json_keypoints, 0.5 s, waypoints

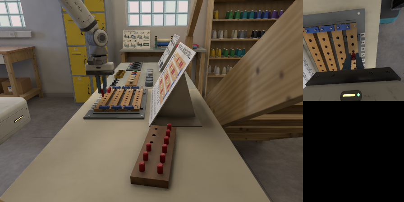R 402 351 77, 0 0 -100, -100 0 0, 12. Camera 636 -512 348, -2 94 -35, 100 2 -1
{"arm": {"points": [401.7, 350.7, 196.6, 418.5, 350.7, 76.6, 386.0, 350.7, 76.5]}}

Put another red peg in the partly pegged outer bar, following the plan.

{"arm": {"points": [402.0, 350.5, 186.7, 412.5, 351.0, 66.7, 392.5, 351.1, 66.6]}}
